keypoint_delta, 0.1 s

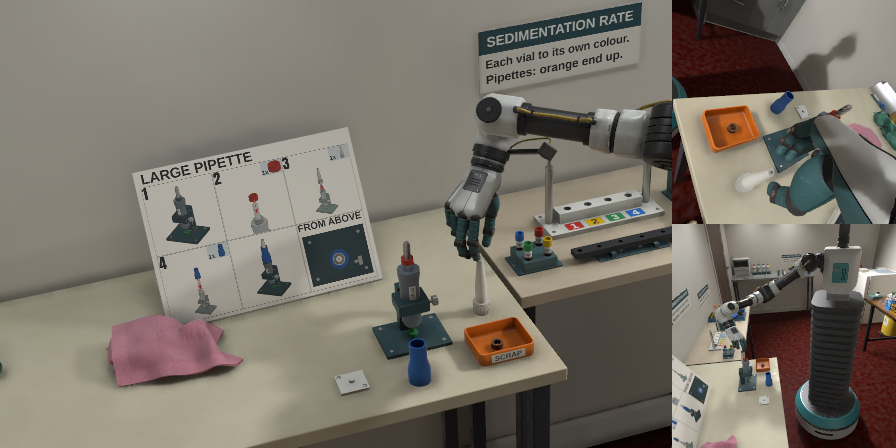R 160 972 1575, -1 100 -1, -61 -1 -79, 32, tips 15 23 124, 23 71 125, 6 70 126, -10 40 66, -21 39 60. Base. Camera 1910, -5 50 87, 100 10 0

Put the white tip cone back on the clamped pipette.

R499504500499500498506502504t500500500i500500500m500500499r500500499l500500500 B500500500
